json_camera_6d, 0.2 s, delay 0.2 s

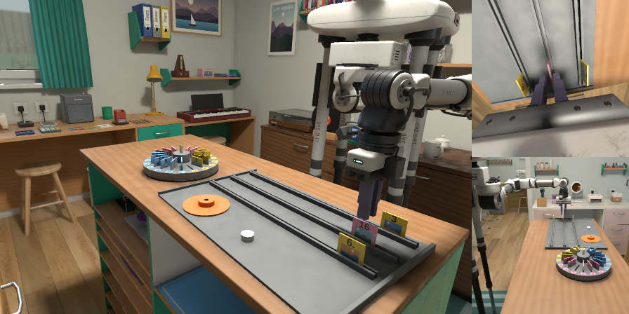R 248 101 569, -2 96 28, 80 -15 58, 14. Base. Camera 336, 2 -96 -29
{"arm": {"position": [0.248, 0.101, 0.569], "rotation": [-0.600, -0.239, 0.764, 0.800, -0.149, 0.581], "gripper": 0.014}, "base": [0.000, 0.000, 0.000]}

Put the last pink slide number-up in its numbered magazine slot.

{"arm": {"position": [0.247, 0.126, 0.576], "rotation": [-0.600, -0.239, 0.764, 0.800, -0.150, 0.581], "gripper": 0.014}, "base": [0.000, 0.000, 0.000]}
